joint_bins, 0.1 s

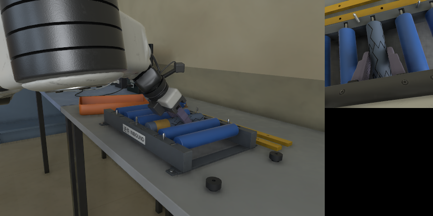R joints 74 101 -89 141 57 -64 -110, 698 -2 848, 68 8 -73, 13 -99 2, 33. Torso joints 504. Base. Camera 342 -560 1043, 45 86 -24, 89 -46 2

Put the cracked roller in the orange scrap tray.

129 130 132 128 133 128 126 52 128 128 128 128
